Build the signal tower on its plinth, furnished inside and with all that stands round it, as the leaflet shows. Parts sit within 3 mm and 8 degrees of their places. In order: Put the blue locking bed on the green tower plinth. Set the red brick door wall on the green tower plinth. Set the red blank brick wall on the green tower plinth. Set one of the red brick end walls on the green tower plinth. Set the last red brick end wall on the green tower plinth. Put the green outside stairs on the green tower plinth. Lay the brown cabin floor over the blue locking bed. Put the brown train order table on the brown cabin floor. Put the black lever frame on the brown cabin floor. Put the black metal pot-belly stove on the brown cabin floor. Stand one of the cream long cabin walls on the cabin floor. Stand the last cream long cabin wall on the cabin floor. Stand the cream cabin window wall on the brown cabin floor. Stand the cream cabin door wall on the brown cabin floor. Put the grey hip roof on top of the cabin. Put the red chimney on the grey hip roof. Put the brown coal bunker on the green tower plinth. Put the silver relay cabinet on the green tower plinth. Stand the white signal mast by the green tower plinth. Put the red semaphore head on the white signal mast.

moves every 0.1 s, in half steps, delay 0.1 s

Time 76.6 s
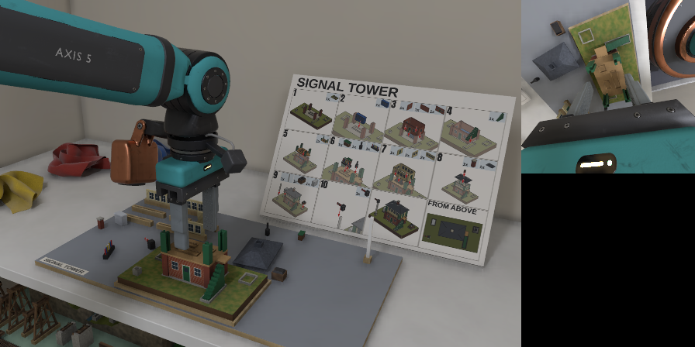C521 R479590418500600500444500417058

R535504528500612500500
R537510529500616500500
R537508529501616498500
R537508529501618498500
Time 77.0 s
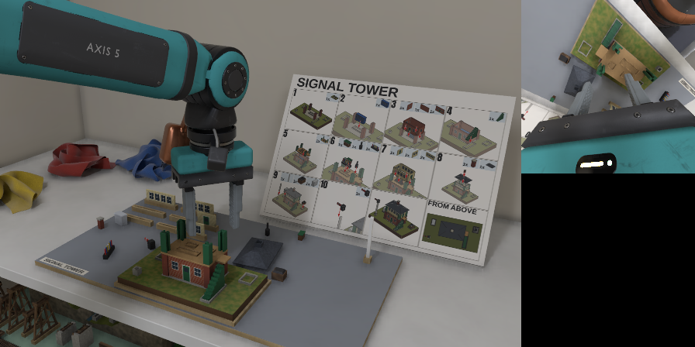C521 R485590423500600499405499469058

R535508528501616498500
R537508529501616498500
R537508529501616498500
R535508530501618498500
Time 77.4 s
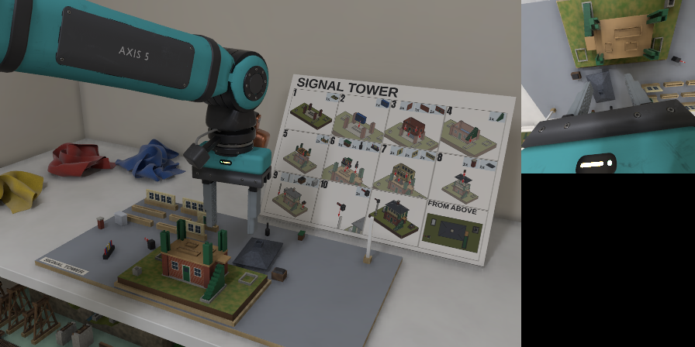C521 R493592429500600500413500549058

R534508529501618498500
R534508529500616500500
R537508529500616500500
R537508529500616500500
